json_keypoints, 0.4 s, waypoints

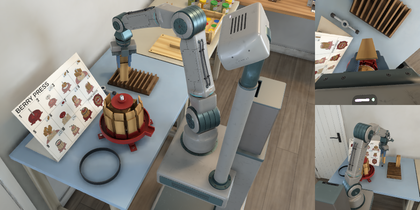R 504 -161 229, 5 4 -100, -79 -61 -6, 39. Base. Camera -96 795 1146, 28 -62 -73, -91 -40 0
{"arm": {"points": [498.4, -165.0, 349.2, 527.4, -142.6, 231.2, 481.0, -178.9, 227.6]}, "base": [0.0, 0.0, 0.000]}

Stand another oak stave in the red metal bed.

{"arm": {"points": [452.9, -134.9, 358.7, 454.3, -101.4, 240.9, 451.5, -150.3, 237.2]}}
